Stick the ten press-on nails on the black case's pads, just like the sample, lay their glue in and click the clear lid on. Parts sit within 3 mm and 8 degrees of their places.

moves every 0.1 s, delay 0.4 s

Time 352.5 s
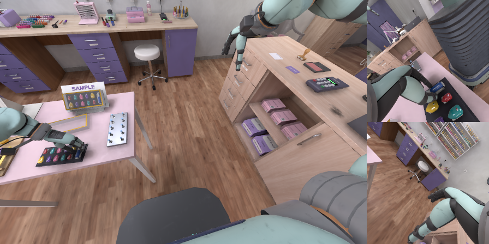C555 R542548348500600500477500597081t513490603i518589604m503590605e611507285 L395623296504599483402500481009t513475605i513445605m505463562e372559233

L500493499
L501486499
L501480499
L500476499
L500477499
L501482500
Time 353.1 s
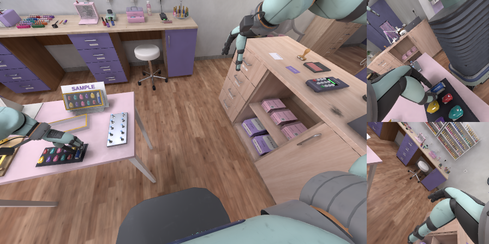C555 R542548348500600500477500597081t513490603i518589604m503590605e611507285 L395621296503599483402500481007t513475605i513447605m505463562e372558232

L501490500
L501496499
hold
hold
hold
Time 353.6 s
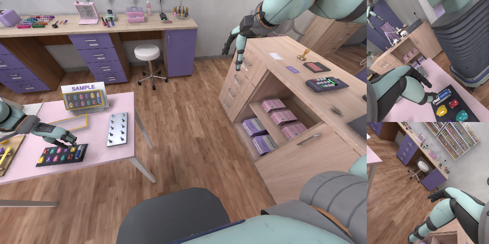C555 R542548348500600500477500597081t513490603i518589604m503590605e611507286 L395611297503599483402500481007t513475605i513447605m505463562e371553231

Lt500506501i500491501m499499504
Lt500525501i499472498m499492518
Lt499542494i502456491m497462534
Lt499546486i502455484m499434525
Lt500535483i503470486m499435509
Li503484490
Lt501508493i503494496m500484493
Lm500495497
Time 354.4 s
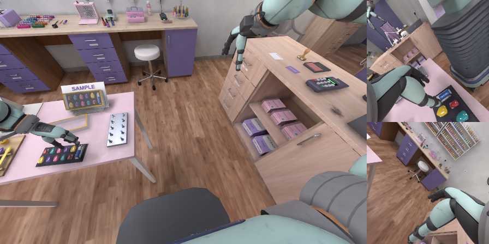C555 R542548348500600500477500597081t513490603i518589604m503590605e611507285 L395611296503599483402500481046t512496606i513422605m504455582e371552231

L499498500500499500500t500498502i501502502m500503503
L496497504501493500500t500492507i500508507m500510508
L492497510502485501500t500489509i500511509m500512509
L487496514502477501500t500490507i500512509m500513509
L484496517502470501500t500493504i500510506m500505503
